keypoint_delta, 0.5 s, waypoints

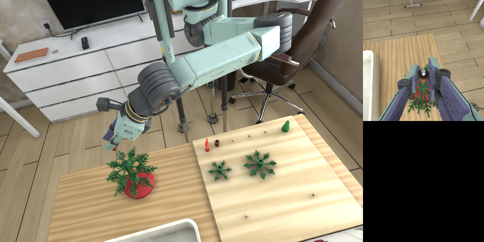R -261 447 338, -71 71 0, 1 0 100, 16. Camera 718, -11 75 65, 99 15 0

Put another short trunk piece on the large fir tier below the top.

R500574499501501516501501484
